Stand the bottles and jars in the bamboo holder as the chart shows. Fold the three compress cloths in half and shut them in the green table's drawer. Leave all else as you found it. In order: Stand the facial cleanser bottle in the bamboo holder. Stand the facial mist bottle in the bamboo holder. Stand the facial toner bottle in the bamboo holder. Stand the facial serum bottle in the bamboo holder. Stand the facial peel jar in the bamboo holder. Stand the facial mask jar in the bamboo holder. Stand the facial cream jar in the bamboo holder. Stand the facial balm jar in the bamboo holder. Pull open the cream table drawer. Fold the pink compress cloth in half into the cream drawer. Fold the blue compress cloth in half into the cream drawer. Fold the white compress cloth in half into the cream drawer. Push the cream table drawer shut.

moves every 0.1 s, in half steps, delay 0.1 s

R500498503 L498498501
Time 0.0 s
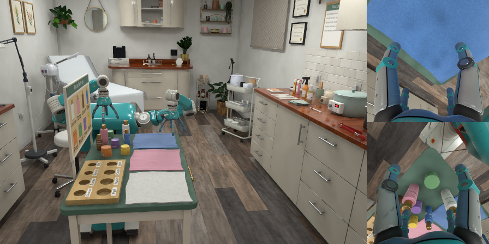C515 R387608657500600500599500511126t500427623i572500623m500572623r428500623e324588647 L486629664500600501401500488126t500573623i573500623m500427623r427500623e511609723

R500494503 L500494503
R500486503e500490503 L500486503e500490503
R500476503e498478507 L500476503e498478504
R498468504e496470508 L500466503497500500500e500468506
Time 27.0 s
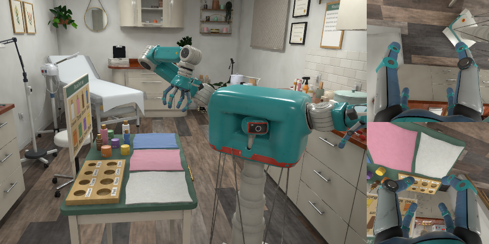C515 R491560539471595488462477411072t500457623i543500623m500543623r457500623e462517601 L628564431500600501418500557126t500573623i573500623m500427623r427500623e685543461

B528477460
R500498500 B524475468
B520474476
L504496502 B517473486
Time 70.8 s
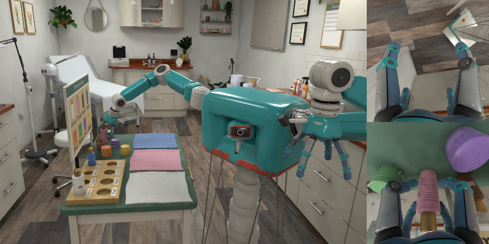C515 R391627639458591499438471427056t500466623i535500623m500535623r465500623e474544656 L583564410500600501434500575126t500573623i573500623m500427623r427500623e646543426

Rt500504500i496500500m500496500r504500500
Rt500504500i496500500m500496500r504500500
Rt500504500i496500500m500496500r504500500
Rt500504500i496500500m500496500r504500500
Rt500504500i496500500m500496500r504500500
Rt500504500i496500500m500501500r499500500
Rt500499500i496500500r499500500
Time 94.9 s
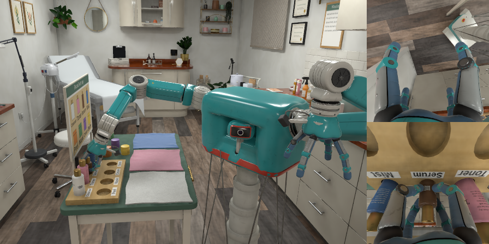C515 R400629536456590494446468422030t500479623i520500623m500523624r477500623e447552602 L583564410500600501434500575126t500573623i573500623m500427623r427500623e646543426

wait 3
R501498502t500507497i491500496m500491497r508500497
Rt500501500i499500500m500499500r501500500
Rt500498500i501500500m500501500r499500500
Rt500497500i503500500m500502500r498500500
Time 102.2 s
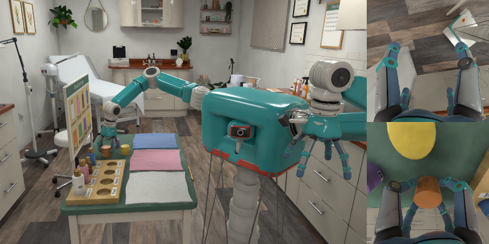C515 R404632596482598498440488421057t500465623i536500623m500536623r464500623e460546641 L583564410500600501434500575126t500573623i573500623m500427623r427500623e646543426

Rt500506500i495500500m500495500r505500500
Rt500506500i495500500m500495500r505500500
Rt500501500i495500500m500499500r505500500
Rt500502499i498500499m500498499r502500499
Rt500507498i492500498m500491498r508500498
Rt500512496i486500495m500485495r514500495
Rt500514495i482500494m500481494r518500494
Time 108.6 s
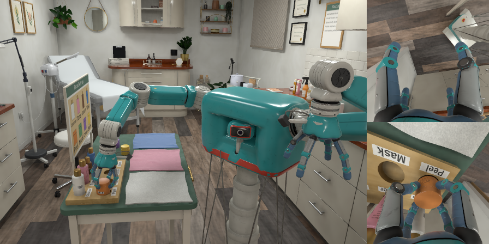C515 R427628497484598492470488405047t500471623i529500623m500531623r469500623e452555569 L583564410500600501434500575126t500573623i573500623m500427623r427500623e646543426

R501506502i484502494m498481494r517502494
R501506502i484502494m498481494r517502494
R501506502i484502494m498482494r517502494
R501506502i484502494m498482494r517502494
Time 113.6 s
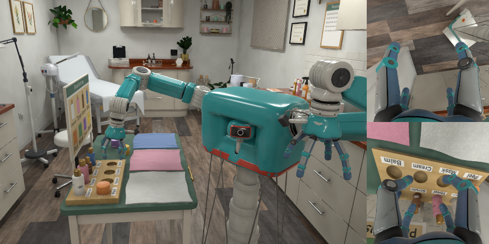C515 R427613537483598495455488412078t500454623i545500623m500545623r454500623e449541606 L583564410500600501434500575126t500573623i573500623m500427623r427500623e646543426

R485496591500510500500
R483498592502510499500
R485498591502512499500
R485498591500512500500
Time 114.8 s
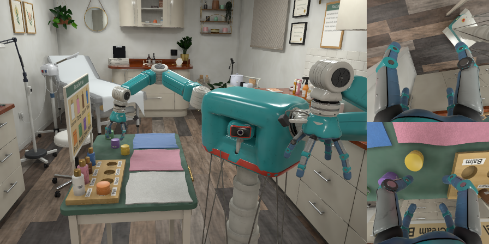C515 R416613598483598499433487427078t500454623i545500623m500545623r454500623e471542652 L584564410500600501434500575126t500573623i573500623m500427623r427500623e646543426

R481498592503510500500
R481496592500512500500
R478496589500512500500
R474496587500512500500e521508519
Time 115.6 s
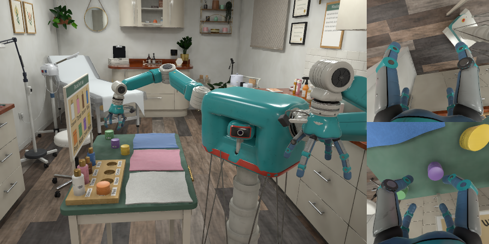C515 R406612634483599502423488437078t500454623i545500623m500545623r454500623e480542660 L584564410500600501434500575126t500573623i573500623m500427623r427500623e646543426

R466498584501512502500
R466500581500510500500
R467508572500510500500
R470520561500508500500
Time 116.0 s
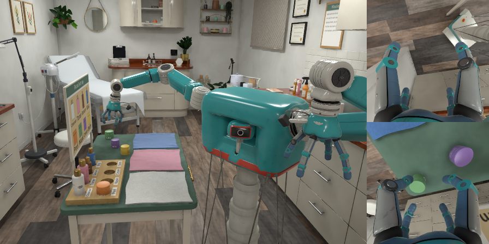C515 R399612652483599503418488444078t500454623i545500623m500545623r454500623e478543659 L584564410500600501434500575126t500573623i573500623m500427623r427500623e646543426

R478534539
R484540521501502502500
R492534509
R495524504
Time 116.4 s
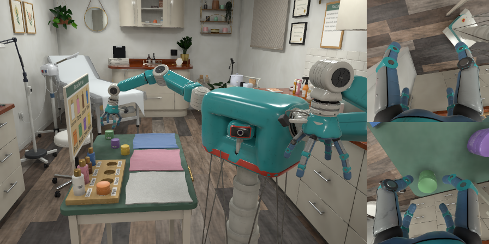C515 R394621659483598504416488446078t500454623i545500623m500545623r454500623e472545654 L583564410500600501434500575126t500573623i573500623m500427623r427500623e646543426

R498512501
hold
hold
hold
hold
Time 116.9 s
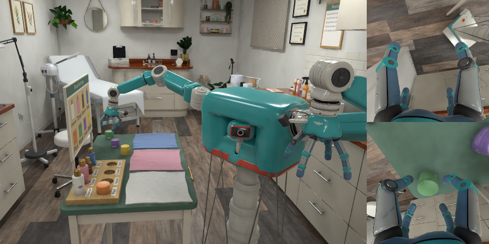C515 R394622660483598504416488446078t500454623i545500623m500545623r454500623e471545653 L584564410500600501434500575126t500573623i573500623m500427623r427500623e646543426

R498518501
R494538502
R491548502
R493544504
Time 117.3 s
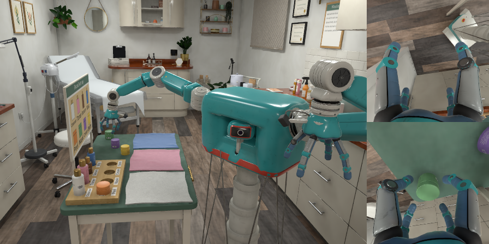C515 R393628660483598504417488446078t500454623i545500623m500545623r454500623e469546652 L583564410500600501434500575126t500573623i573500623m500427623r427500623e646543426

R497526503
R500508503500502500500
hold
hold
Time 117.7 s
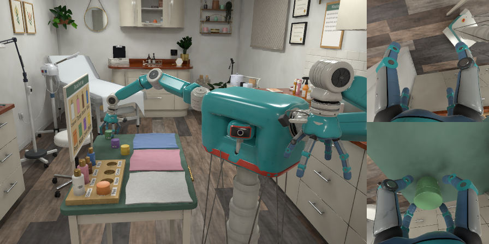C515 R392633660483598504416488447078t500454623i545500623m500545623r454500623e466549649 L583564410500600501434500575126t500573623i573500623m500427623r427500623e646543426

Rt500504500i496500500m500496500r504500500
Rt500505500i495500500m500495500r505500500
Rt500505500i495500500r505500500
Rt500505500i495500500m500495500r505500500
Rt500505500i495500500m500495500r505500500
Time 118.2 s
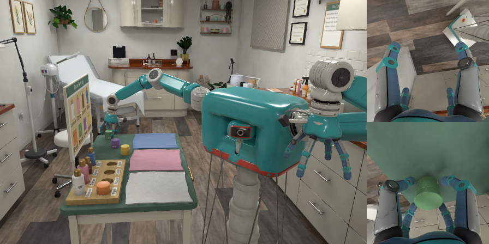C515 R392633660483598504416488447069t500459623i541500623m500541623r459500623e466549649 L584564410500600501434500575126t500573623i573500623m500427623r427500623e646543426

Rt500505500i495500500m500495500r505500500
Rt500506500i495500500m500495500r505500500
Rt500506500i495500500m500495500r505500500
Rt500506500i495500500m500495500r505500500
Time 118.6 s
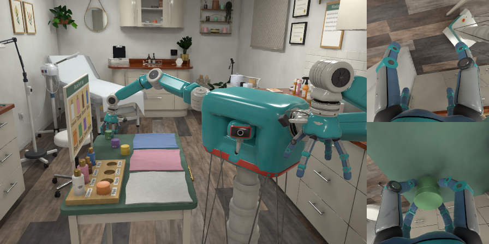C515 R392633660483598504416488447057t500465623i536500623m500536623r464500623e466549649 L584564410500600501434500575126t500573623i573500623m500427623r427500623e646543426

Rt500506500i495500500m500495500r505500500
Rt500506500i495500500m500495500r505500500
Rt500501500i495500500m500499500r505500500
Rt500503499i497500499m500496499r503500499
Rt500508497i491500497m500489497r509500497
Rt500513496i485500495m500483495r515500495
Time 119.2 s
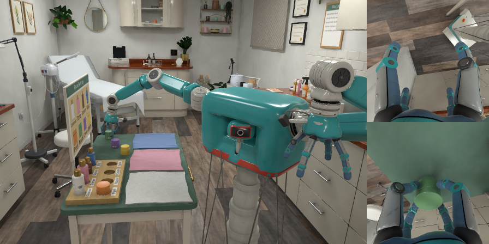C515 R392633660483598504416488447049t500470624i531500624m500533624r469500623e466549649 L584564410500600501434500575126t500573623i573500623m500427623r427500623e646543426

Rt500514495i483500494m500481494r517500494
Rt500513495
hold
hold
hold
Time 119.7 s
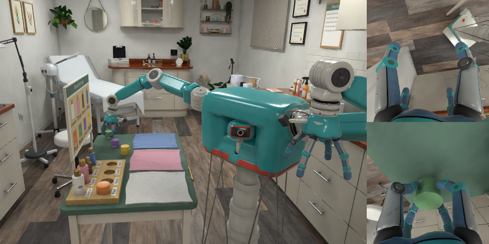C515 R392633660483598504416488447046t500472623i530500623m500531623r470500623e466549649 L583564410500600501434500575126t500573623i573500623m500427623r427500623e646543426

hold
hold
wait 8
R500486500
R502474499
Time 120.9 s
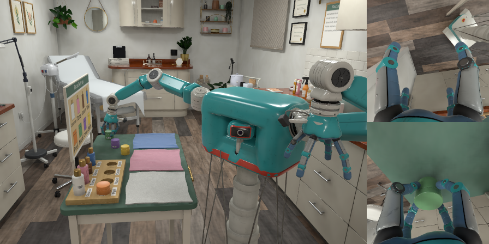C515 R392633660483598504416488447046t500472623i530500623m500531623r470500623e466548649 L583564410500600501434500575126t500573623i573500623m500427623r427500623e646543426

R505458496500498500500
R509448489
R517444470500496500500
R526448447500494500500
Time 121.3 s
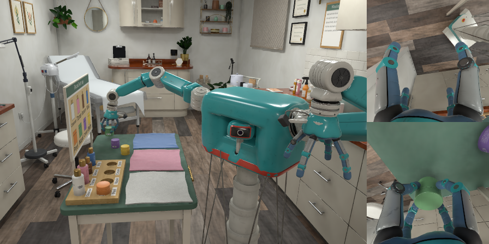C515 R393624658483598504417488446046t500472623i530500623m500531623r470500623e471545653 L583564410500600501434500575126t500573623i573500623m500427623r427500623e646543426

R534456432500492500500
R538464424500490500500
R536476415500490500500
R533486412500490500500
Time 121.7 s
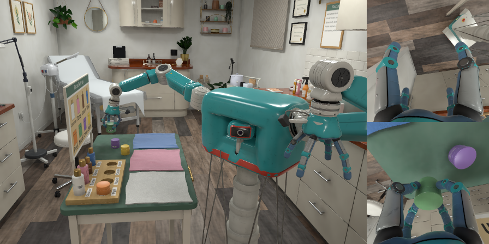C515 R399617645483598503420488442046t500472623i530500623m500531623r470500623e476543657 L584564410500600501434500575126t500573623i573500623m500427623r427500623e646543426

R532494411499490498500
R532496411499492498500
R532498411500490500500
R531498409500490500500
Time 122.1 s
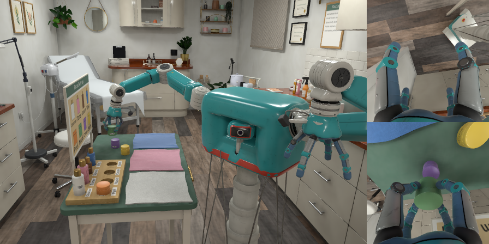C515 R406615626483598502424488436046t500472623i530500623m500531623r470500623e476542657 L583564410500600501434500575126t500573623i573500623m500427623r427500623e646543426

R531498409499490498500
R531498409497490500500
R531498409498490501500
R531498409500490500500
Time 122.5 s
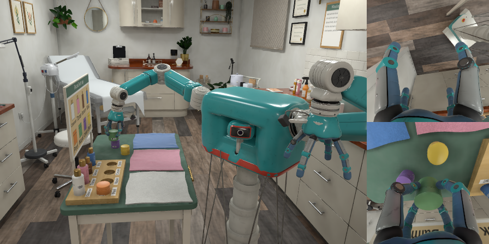C515 R413616604482598500430487430046t500472623i530500623m500531623r470500623e470542652 L583564410500600501434500575126t500573623i573500623m500427623r427500623e646543426

R526498410500490500500e464496457
R524500407499490498500
R520500405500490500500
R518504409500490500500
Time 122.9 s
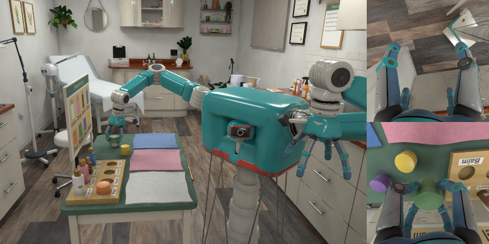C515 R418616583483599499435488425046t500472623i530500623m500531623r470500623e462542641 L584564410500600501434500575126t500573623i573500623m500427623r427500623e646543426

R514502408498490501500
R515504406499490498500
R515504406500490500500
R515504406500490500500
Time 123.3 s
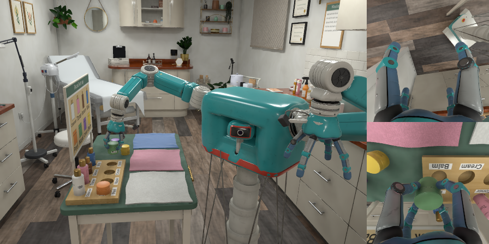C515 R421617566483599498440488421046t500472623i530500623m500531623r470500623e456542630 L583564410500600501434500575126t500573623i573500623m500427623r427500623e646543426

R515502406498490501500
R517502408498490501500
R514504408500490500500e483506418
R512504409500490500500e488506414
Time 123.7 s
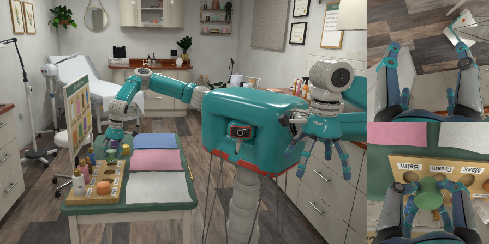C515 R424619543483598496447488416046t500472623i530500623m500531623r470500623e449544609 L583564410500600501434500575126t500573623i573500623m500427623r427500623e646543426

R508504407498490501500e492510413
R504508411498490501500
R501514429499492498500
R499518452
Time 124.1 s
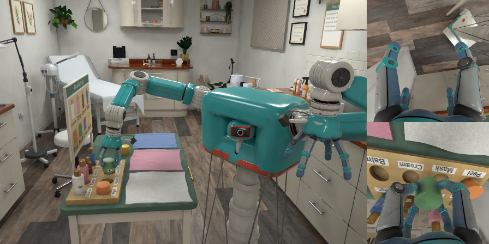C515 R425621525483598495452488413046t500472623i530500623m500531623r470500623e448546595 L583564410500600501434500575126t500573623i573500623m500427623r427500623e646543426

R499520474498498501500
R501520492
R501510502
hold
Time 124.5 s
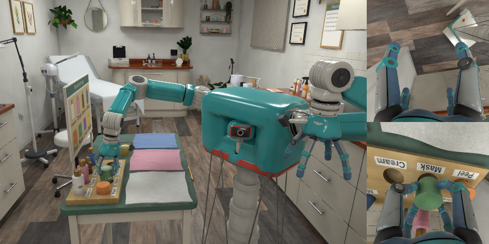C515 R424626518483598495454488412046t500472623i530500623m500531623r470500623e448550588 L583564410500600501434500575126t500573623i573500623m500427623r427500623e646543426

R501496502500500500500
hold
hold
R501500502
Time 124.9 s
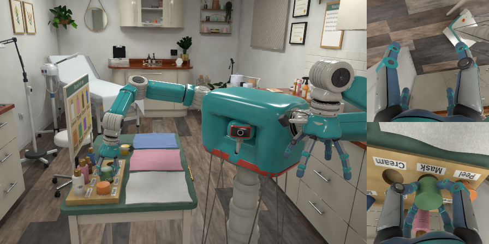C515 R424626518483598495454488412046t500472623i530500623m500531623r470500623e448551588 L583564410500600501434500575126t500573623i573500623m500427623r427500623e646543426

R500504503
R500506503
R501506502
R501506502
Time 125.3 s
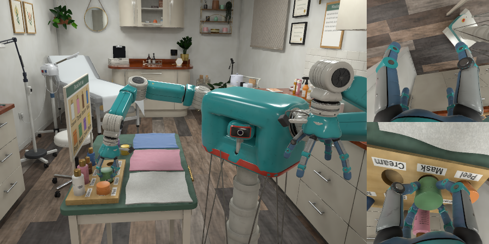C515 R424627518484598495454488412046t500472623i530500623m500531623r470500623e448551588 L583564410500600501434500575126t500573623i573500623m500427623r427500623e646543426

R501506502
R501506502
R501506502
R501506502
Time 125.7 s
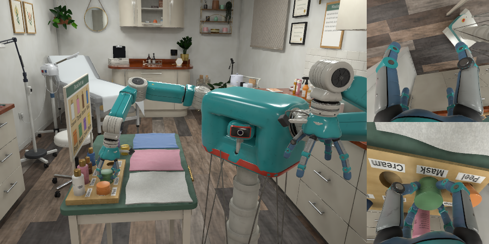C515 R424630518484599495454488412046t500472623i530500623m500531623r470500623e447553588 L583564410500600501434500575126t500573623i573500623m500427623r427500623e646543426

R500506500
R502506499
R503504500
R501504502
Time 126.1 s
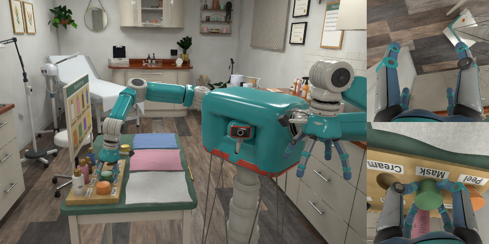C515 R424631518483598495454488412046t500472623i530500623m500531623r470500623e447554587 L583564410500600501434500575126t500573623i573500623m500427623r427500623e646543426

hold
Rt500512496i484501494m501481493r516501495
hold
hold
Rt500508498i489501497m500488496r510501497
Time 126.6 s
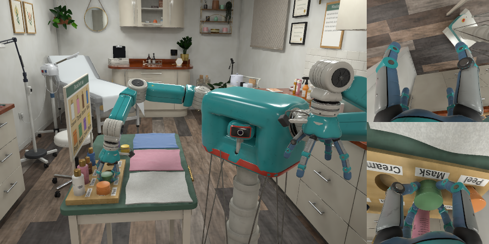C515 R424632518484598495454488412046t500472623i530500623m500531623r470500623e447554587 L584564410500600501434500575126t500573623i573500623m500427623r427500623e646543426

Rt500502499i497500499m500497499r503500499
Rt500499500i501500500m500501500r499500500
Rt500498500i502500500m500502500r498500500
R501500502t500497500i503500500m500503500r497500500
Rt500494500i505500500m500505500r495500500
Rt500486500i514500500m500513500r487500500
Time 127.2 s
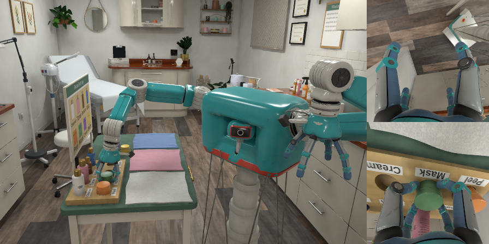C515 R424632518484598495454488412051t500469623i532500623m500534623r468500623e447554587 L583564410500600501434500575126t500573623i573500623m500427623r427500623e646543426

Ri511500500m500510500r489500500
hold
hold
hold
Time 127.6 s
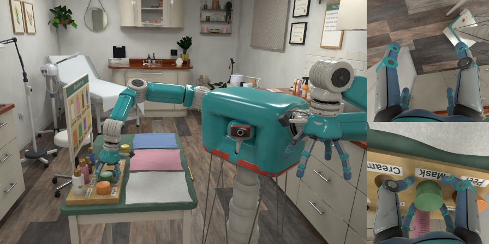C515 R424632518483598495454488412076t500456623i544500623m500545623r456500623e447554587 L583564410500600501434500575126t500573623i573500623m500427623r427500623e646543426

hold
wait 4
R503490503
R505472503
R508454504
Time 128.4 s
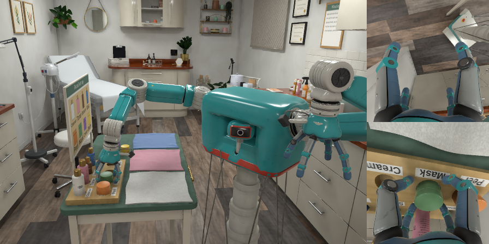C515 R424631519483598495454488412076t500455623i544500623m500545623r456500623e447553588 L583564410500600501434500575126t500573623i573500623m500427623r427500623e646543426

R510446502e504470507
R510452502e505468506
R505470503e503482503
hold
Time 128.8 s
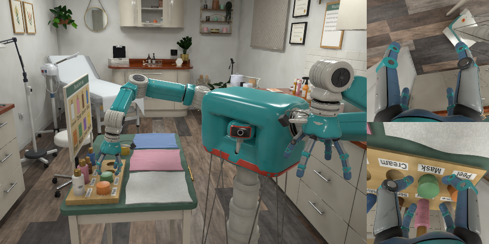C515 R426622519483598494454487412076t500455623i544500623m500545623r456500623e448548589 L583564410500600501434500575126t500573623i573500623m500427623r427500623e646543426

hold
hold
R501494510t500501500i498500500m500498500r502500500
R501490523500502500500t500505500i493500500m500493500r507500500
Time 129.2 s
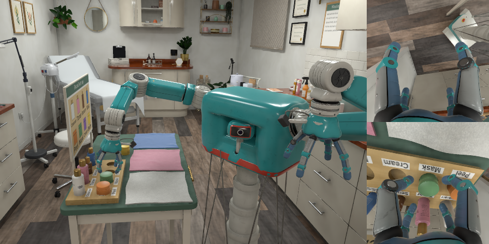C515 R426621519484598495454488412076t500455623i544500623m500545623r456500623e448547590 L583564410500600501434500575126t500573623i573500623m500427623r427500623e646543426

R501484538500504500500t500502500i499500500m500498500r502500500
R501478554500506500500t500505500i494500500m500494500r506500500
R501472572500508500500t500499500i502500500m500502500r498500500
R499470587502508499500
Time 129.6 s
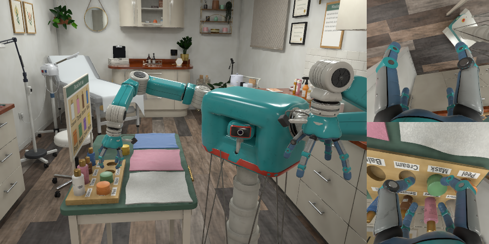C515 R426619526483598495452488413069t500459623i541500623m500541623r460500623e448545597 L583564410500600501434500575126t500573623i573500623m500427623r427500623e646543426

R496474592502508499500
R495478593500508500500
R492484593499508498500
R489488593500508497500
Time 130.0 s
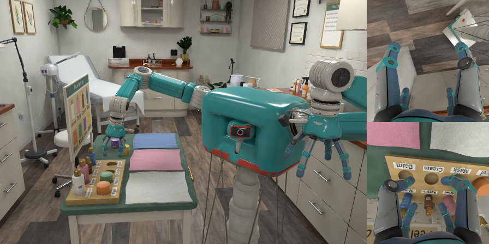C515 R425613548483599496446488417072t500458623i542500623m500543623r458500623e452542620 L583564410500600501434500575126t500573623i573500623m500427623r427500623e646543426

R485494594502510499500
R483496592502510499500
R483496592502508499500
R483496595502508499500
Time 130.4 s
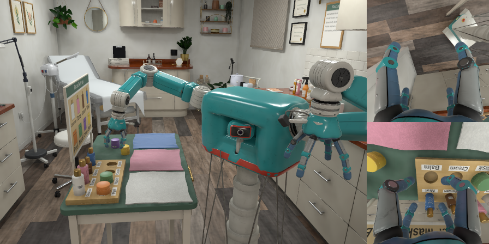C515 R423612565484599497441488420072t500458623i542500623m500543623r458500623e456542632 L583564410500600501434500575126t500573623i573500623m500427623r427500623e646543426

R483496595500510500500
R483496592500510500500
R483496592500508500500
R482496594502508499500
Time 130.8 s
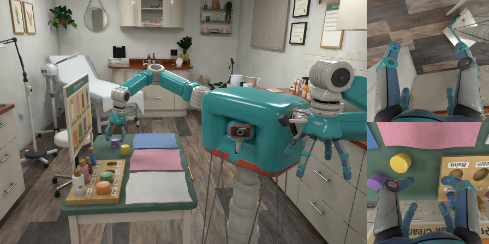C515 R419612585485599499436489424072t500458623i542500623m500543623r458500623e465542645 L583564410500600501434500575126t500573623i573500623m500427623r427500623e646543426

R483498595502508499500
R483498592502510499500
R483498592500510500500
R482500588499508498500
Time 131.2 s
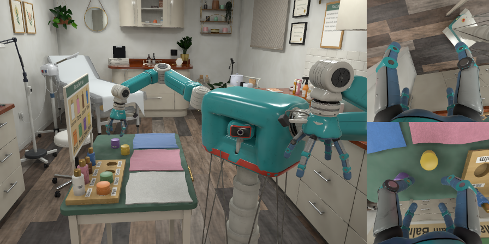C515 R415612608485599500430490429072t500458623i542500623m500543623r458500623e475541656 L583564410500600501434500575126t500573623i573500623m500427623r427500623e646543426

R484510581500506500500e524508522
R486520567500506500500
R486532543500504500500
R489542525
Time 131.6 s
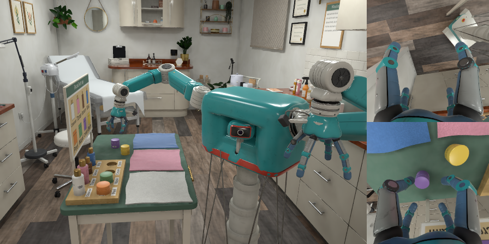C515 R412615624486599500427490433072t500458623i542500623m500543623r458500623e479542659 L584564410500600501434500575126t500573623i573500623m500427623r427500623e646543426

R492536509
R497526503
R500512500500502500500
hold
